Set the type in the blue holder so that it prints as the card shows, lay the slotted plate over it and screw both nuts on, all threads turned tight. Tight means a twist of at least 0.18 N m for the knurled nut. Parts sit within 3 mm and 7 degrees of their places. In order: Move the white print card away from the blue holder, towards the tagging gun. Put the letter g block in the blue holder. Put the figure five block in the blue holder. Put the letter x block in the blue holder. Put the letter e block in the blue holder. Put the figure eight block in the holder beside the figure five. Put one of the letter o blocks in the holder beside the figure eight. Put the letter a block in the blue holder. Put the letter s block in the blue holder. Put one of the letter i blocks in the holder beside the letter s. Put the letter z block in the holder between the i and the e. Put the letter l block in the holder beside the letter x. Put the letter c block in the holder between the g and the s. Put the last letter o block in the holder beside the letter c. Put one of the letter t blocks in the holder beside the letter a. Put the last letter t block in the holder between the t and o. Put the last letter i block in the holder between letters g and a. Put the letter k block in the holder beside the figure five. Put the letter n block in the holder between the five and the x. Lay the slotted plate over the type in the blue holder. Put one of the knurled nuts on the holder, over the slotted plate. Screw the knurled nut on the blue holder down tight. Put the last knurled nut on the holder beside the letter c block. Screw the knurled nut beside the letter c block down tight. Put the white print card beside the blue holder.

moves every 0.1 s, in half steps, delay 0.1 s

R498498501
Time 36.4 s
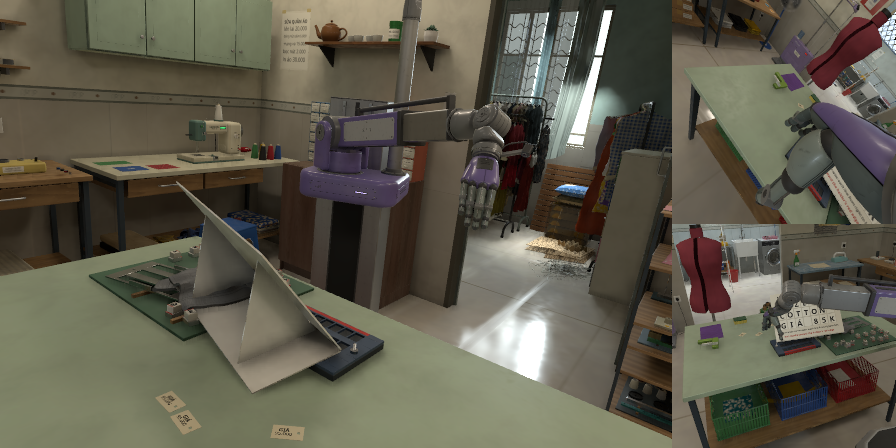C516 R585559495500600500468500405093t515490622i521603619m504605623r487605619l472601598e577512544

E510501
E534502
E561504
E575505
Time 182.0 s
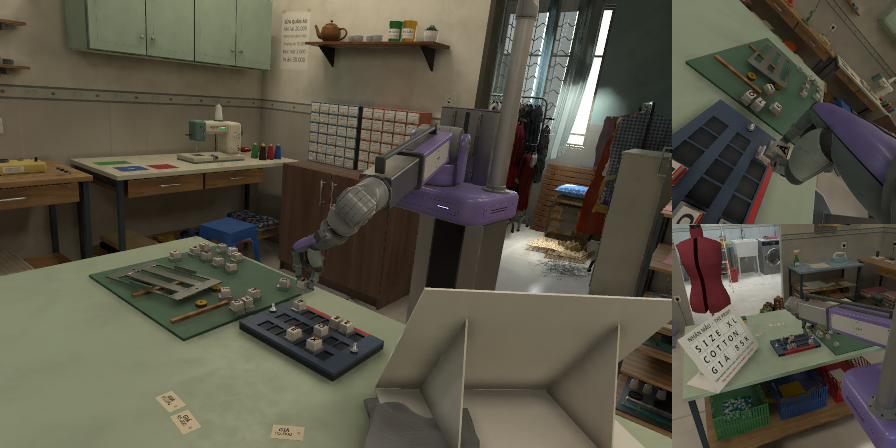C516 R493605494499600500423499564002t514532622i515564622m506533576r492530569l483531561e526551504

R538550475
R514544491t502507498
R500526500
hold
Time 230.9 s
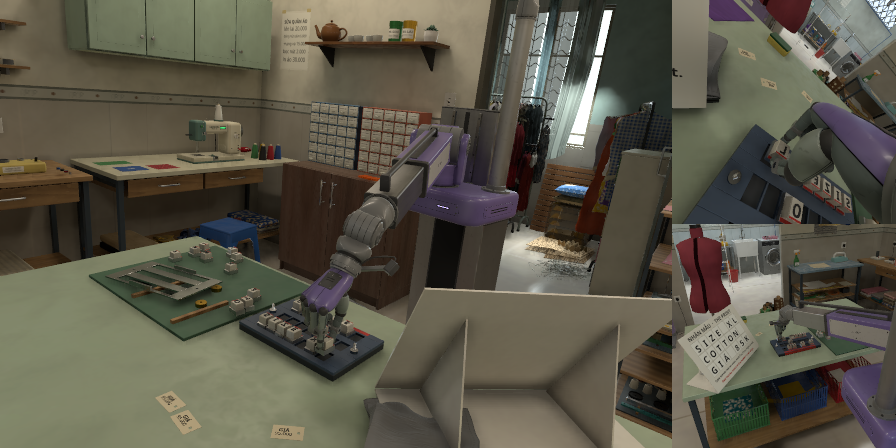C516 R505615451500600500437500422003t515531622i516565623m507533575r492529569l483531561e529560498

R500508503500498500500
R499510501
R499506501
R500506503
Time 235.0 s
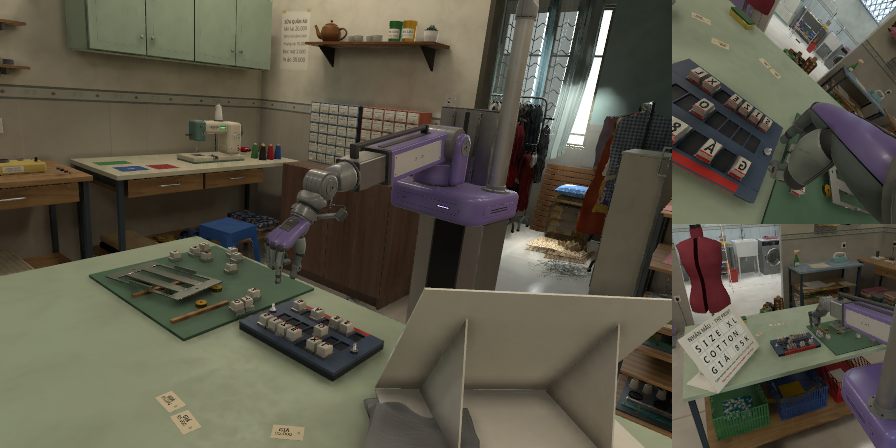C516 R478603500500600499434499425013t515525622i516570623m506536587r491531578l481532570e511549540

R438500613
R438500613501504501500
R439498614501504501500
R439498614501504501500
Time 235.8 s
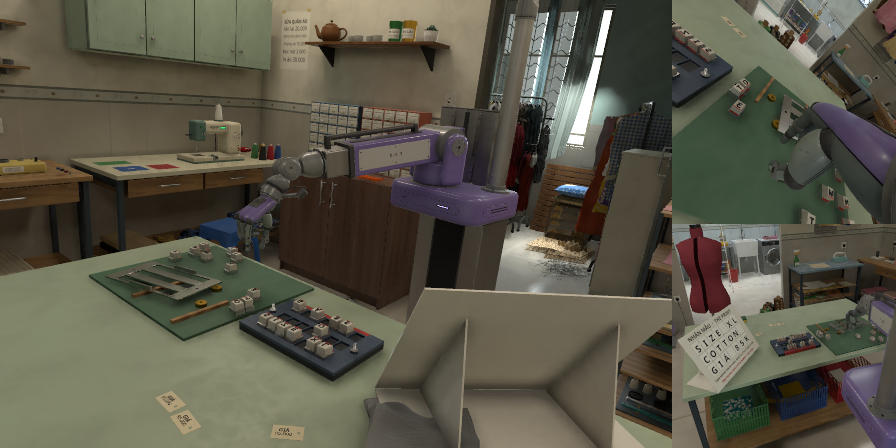C516 R452603547500600499431499428013t515525622i516570623m506536587r491531578l481532570e492549580

R438498615503504500500
R439498614501504501500
R438498613501504501500
R443508604
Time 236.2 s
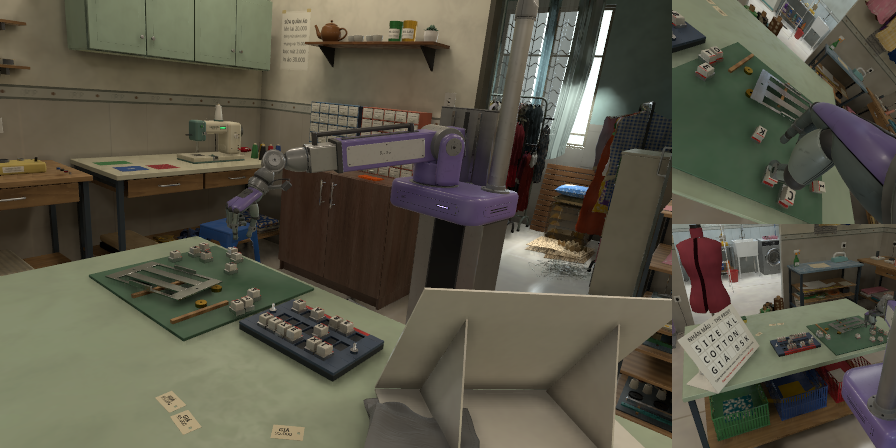C516 R439603571500600499429499430013t515525622i516570623m506536587r491531578l481532570e481549598

R450522591
R464532566501502501500
R481538537
R495530514
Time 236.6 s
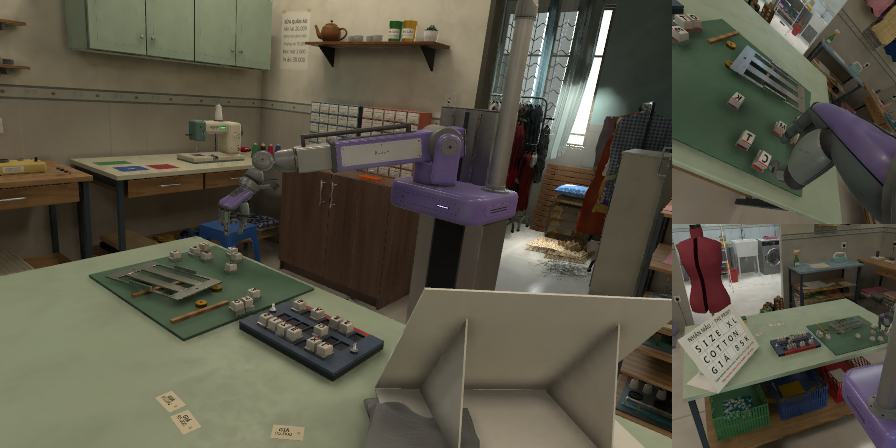C516 R430608588500600499428499431013t515525622i516570623m506536587r491531578l481532570e472552613

R500516503
hold
hold
hold
hold
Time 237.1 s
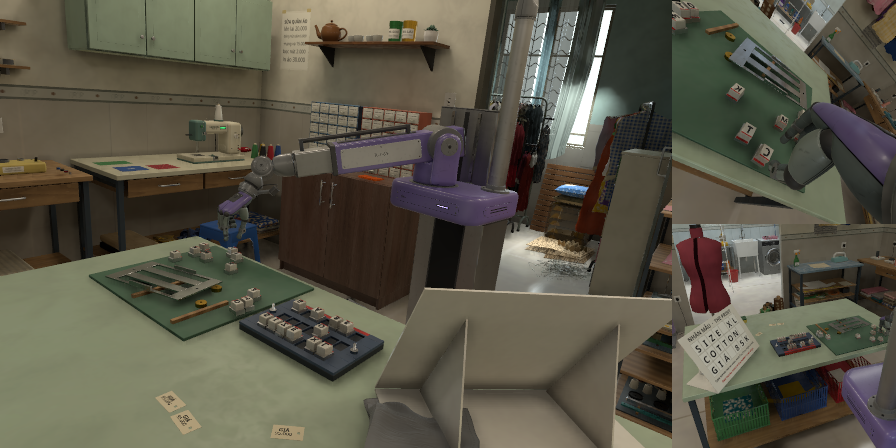C516 R429611589499600500428500431013t515525622i516570623m506536587r491531578l481532570e472556614

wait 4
R501498499
hold
R501500499
hold
hold
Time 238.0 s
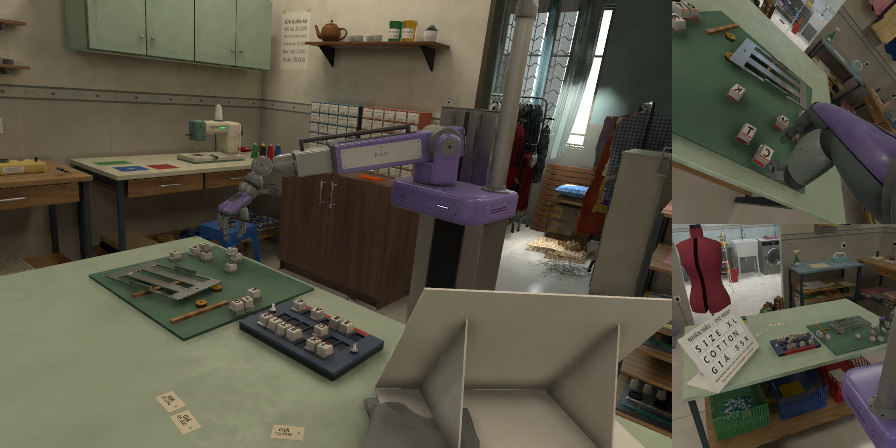C516 R430611588499600500428500431013t515525622i516570623m506536587r491531578l481532570e472556614

hold
R504514496
R507528490
R506536491
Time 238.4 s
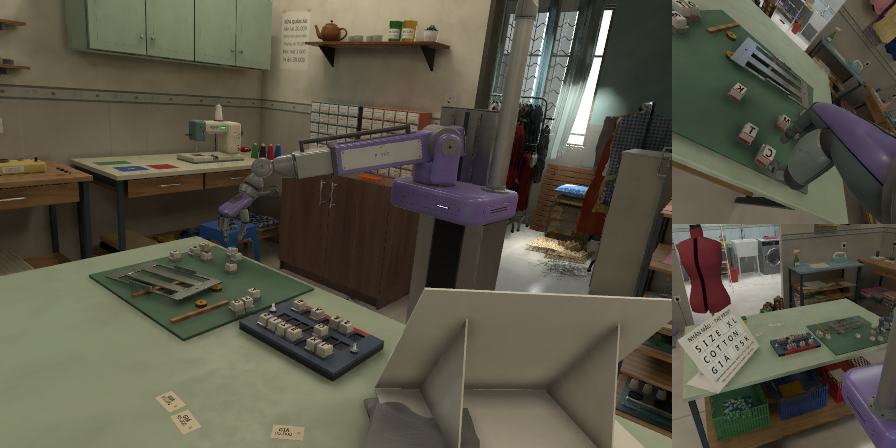C516 R430613588500600500428500431013t515525622i516570623m506536587r491531578l481532570e472557614

R503536497
R501530501
R501520501
R501510501
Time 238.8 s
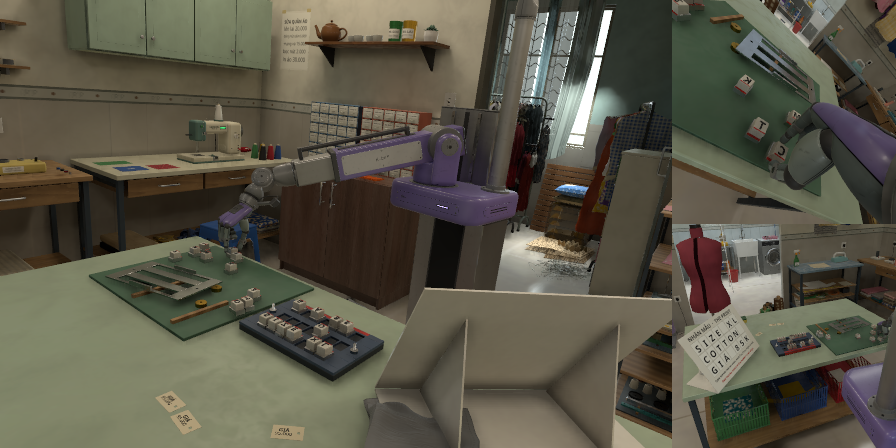C516 R430620587500600500428500431013t515525622i516570623m506536587r491531578l481532570e472563613

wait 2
Rt500501500i499501500
Rt500505500i500498500
Ri500494500
Rt500504500i501492499
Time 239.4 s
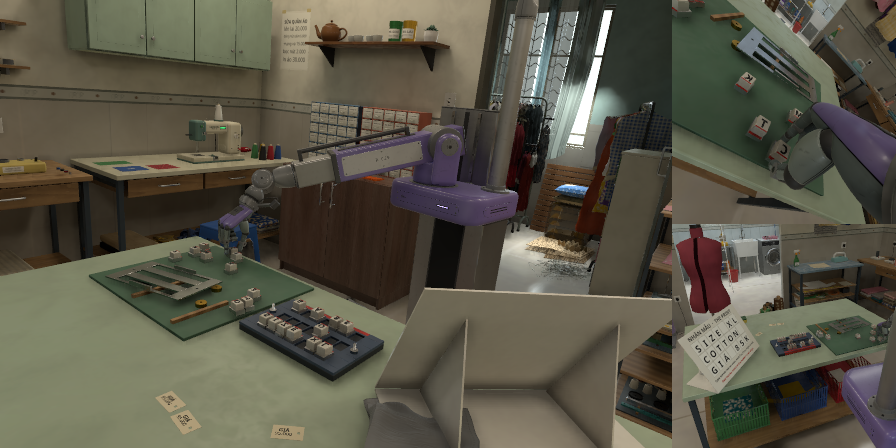C516 R431621587499600500428500431012t515526622i515570623m506536587r491531578l481532570e472564613

Rt500504500i500497500
Rt500499500i500502500
Rt500504499i500498500m500500498r500499498l501500499
Rt500505498i500495499m500498496r500499496l502499497
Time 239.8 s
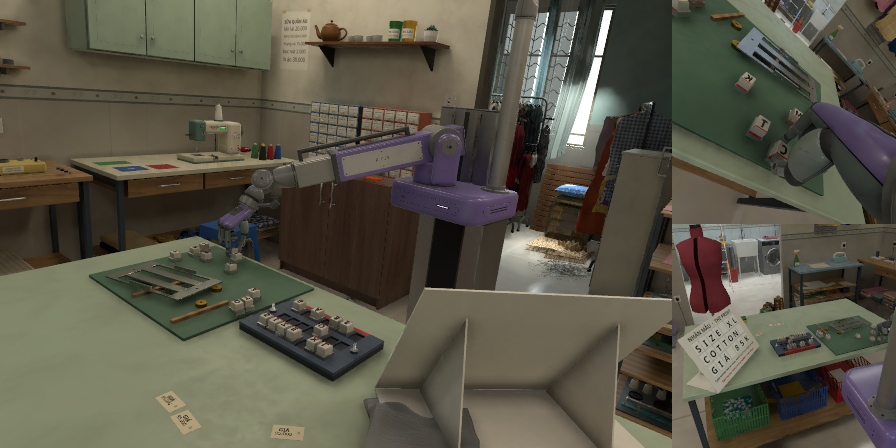C516 R431621587499600500428500431007t515530622i515566623m506536587r491531578l481532570e472564613

R500496500t501507498i501494499m500498496l502499496
R500482500m500498496r500499496l501499496
R501464501m500498496r500499496l501500497
R501448501i500495499m500498496r500499496l501500497
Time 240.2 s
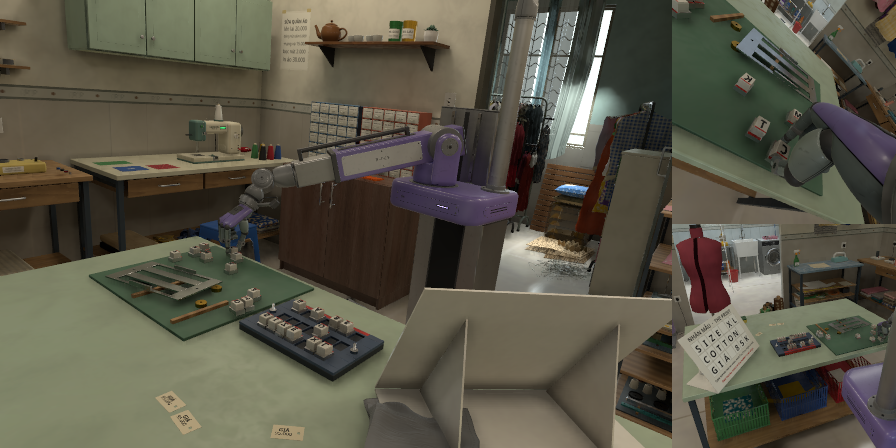C516 R430620587499600500428500431004t515531621i516565623m506534583r492530575l483531566e472563613

R501442501m500499496r500499496l501500497
R500458500
R500482500m500500497r500500496
hold
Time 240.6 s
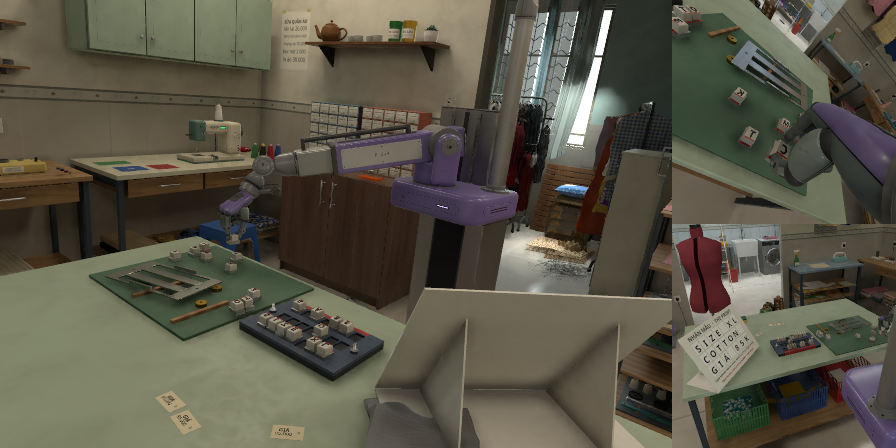C516 R431610587499600500428500431003t515531621i515565622m507533578r492529571l483531562e473555613

hold
hold
R508484489
R515470473500498500500
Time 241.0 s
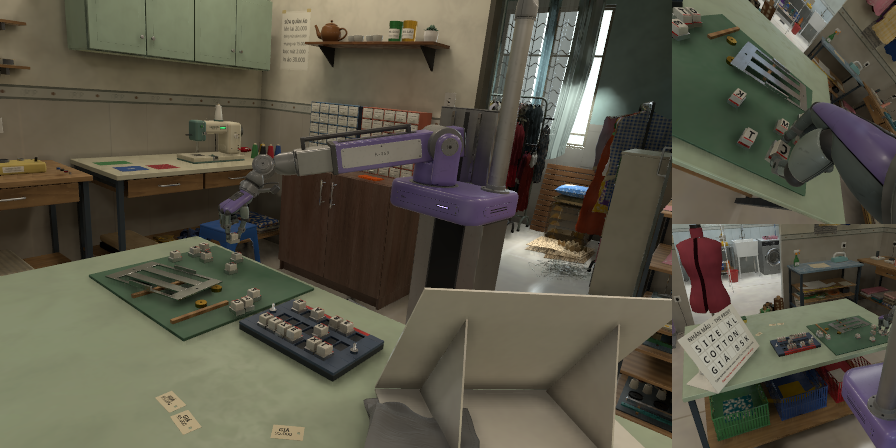C516 R431609587499600500428500431003t515531621i515565622m507533576r492529569l483531561e473555613

R529470447
R539480423500498500500
R548490405499496499500
R555496395499496499500
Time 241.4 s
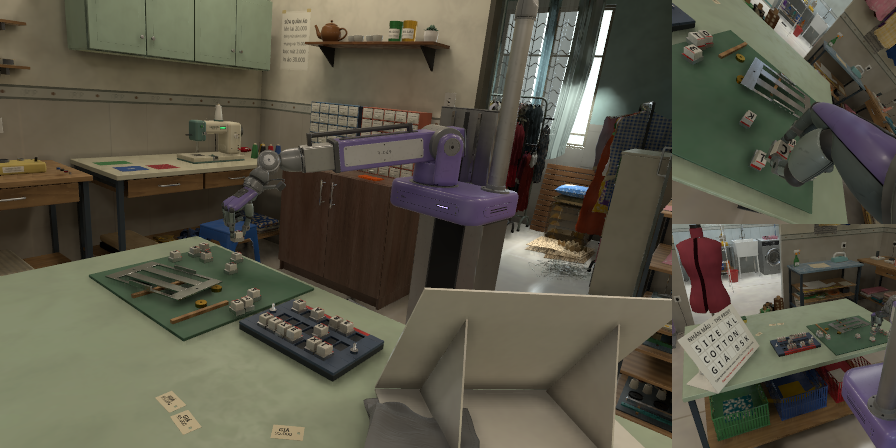C516 R437604574499600500429500430003t515531621i515565622m507533576r492529569l483531561e477550605

R558498392500496500500
R556498390500496500500
R556498390499496499500
R556498390497496500500
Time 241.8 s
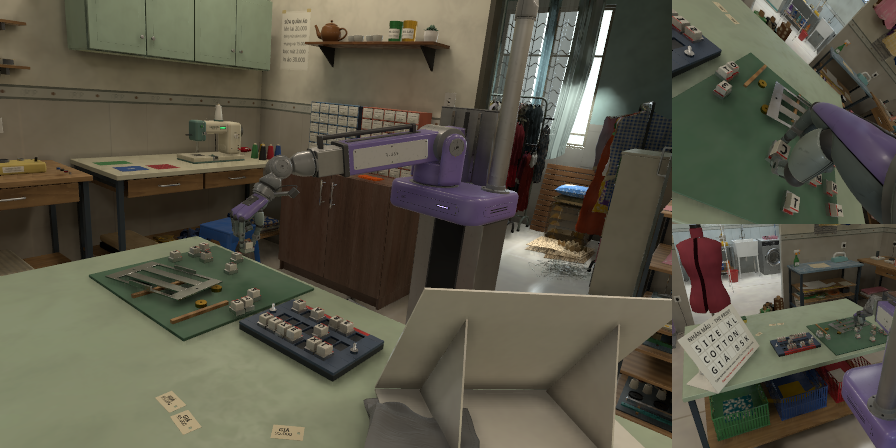C516 R449604551500600501431501428003t515531621i515565622m507533576r492529569l483531561e486550587

R556498390497496500500
R558500392499494499500
R556500390
R555498392499496501500
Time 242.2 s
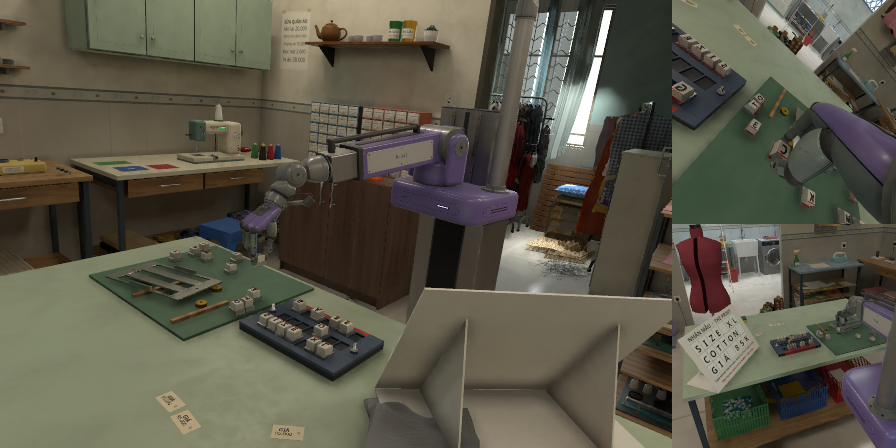C516 R460604528500600501433501426003t515531621i515565622m507533576r492529569l483531561e495550568

R556498390499496501500
R558498392499496499500t500505499m500500499r500500498
R557500393499496499500
R554504396497496500500
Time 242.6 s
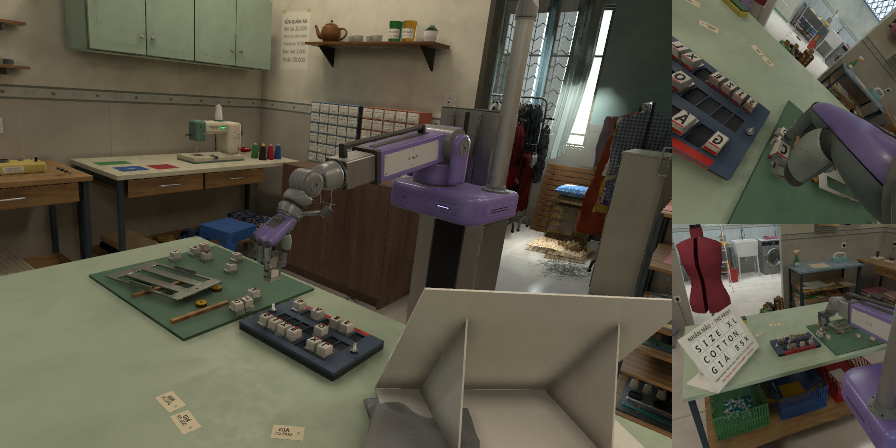C516 R472604505500600501435501424003t515531622i515565622m507533576r492529569l483531561e504550549

R544524415497496500500
R533542437
R518548467499498499500
R506540491
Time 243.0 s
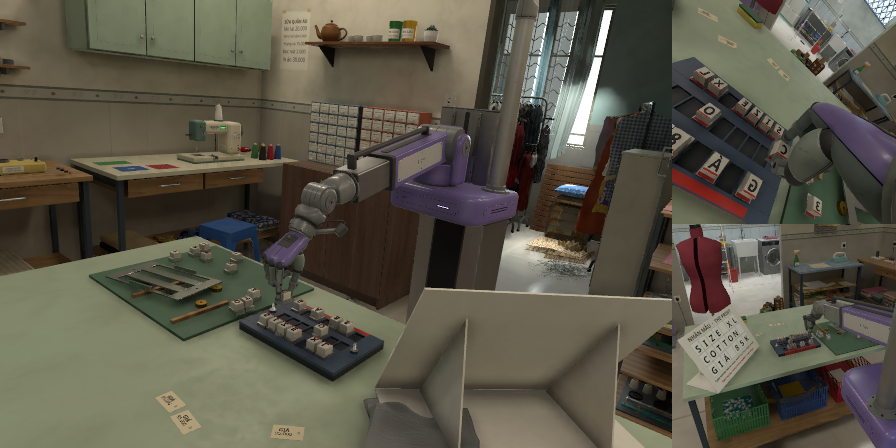C516 R481611488500600500437500423003t515531622i515565622m507533576r492529569l483531561e510555533

R500524503
hold
hold
hold
hold
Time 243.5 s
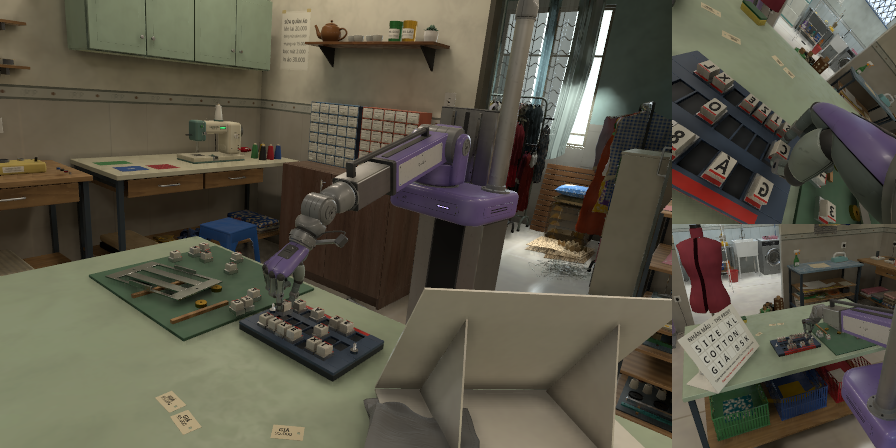C516 R481615488500600500437500422003t515531622i515565622m507533576r492529569l483531561e510560532

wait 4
R499498504
hold
hold
R500496503
hold
hold
R499504501
